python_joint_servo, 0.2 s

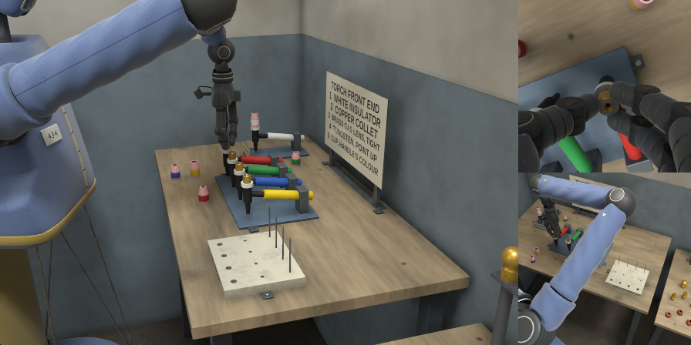R joints 116 2 -96 109 -77 23 116, 556 212 138, 0 0 -100, 13 99 0, 7, tips 0 -16 176, 15 14 177, -15 13 177. Torso joints 538. Base. Camera 731 -1221 611, -5 93 -37, 100 4 -2
arm.servo_j([2.024, 0.028, -1.667, 1.897, -1.345, 0.399, 2.023])
arm.gripper.move(0.007)
arm.move_thumb(0.000, -0.016, 0.176)
arm.move_index(0.015, 0.014, 0.177)
arm.move_middle(-0.015, 0.013, 0.177)
torso.move(0.538)
base.move(0.000, 0.000, 0.000)

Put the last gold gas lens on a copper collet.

arm.servo_j([2.036, 0.028, -1.678, 1.899, -1.327, 0.407, 2.419])
arm.gripper.move(0.000)
arm.move_thumb(0.000, -0.006, 0.172)
arm.move_index(0.015, 0.006, 0.175)
arm.move_middle(-0.015, 0.007, 0.175)
